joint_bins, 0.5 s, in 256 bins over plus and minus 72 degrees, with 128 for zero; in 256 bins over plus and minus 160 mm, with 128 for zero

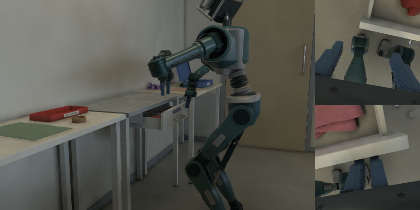R joints 65 69 -107 125 -136 60 72, 332 -276 727, 21 0 -98, -1 -100 0, 11. L joints 60 44 -69 128 72 -101 79, 336 142 867, 0 -1 -100, 0 -100 1, 75. Torso joints 355. Base. Camera -267 1682 1048, 39 -91 -15, -92 -39 0

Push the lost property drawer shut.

130 119 132 112 122 120 128 24 128 128 128 128 128 128 128 174 128 128 128 128
